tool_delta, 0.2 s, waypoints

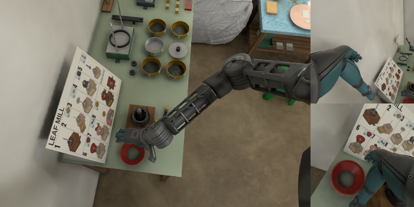R -85 950 199, -1 100 -5, -96 0 29, 96, tips 15 -24 116, 21 118 117, 4 118 119, -12 119 114. L -214 320 -7, 1 94 33, 69 23 -69, 96, tips 15 12 123, 21 -106 124, 4 -106 125, -13 -107 122. Camera 1022, 1 92 38, 100 -1 0

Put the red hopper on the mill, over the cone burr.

R523500519500500500500t500500500i500500500m500500500r500501499 L500500500
